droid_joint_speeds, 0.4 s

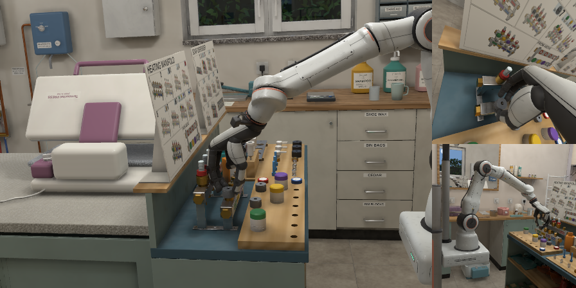R joints -10 9 106 -48 49 55, 661 37 972, 1 5 -100, 82 -58 -2, 31, tips 21 40 176, 34 93 178, 9 93 177, -14 59 84, -31 57 76. Torso joints 441. Base. Camera 450 1349 1435, 17 -95 -25, -98 -17 -5

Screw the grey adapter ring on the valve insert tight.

[-0.16, 0.19, -0.24, -0.40, 0.71, 0.69, 0.82, 0.002, 0.017, -0.003, -0.002, -0.012, -0.002, 0.000, -0.006, 0.000, 0.000, -0.003, 0.022, 0.004, -0.002, 0.017, 0.000, 0.000, 0.000, 0.000]
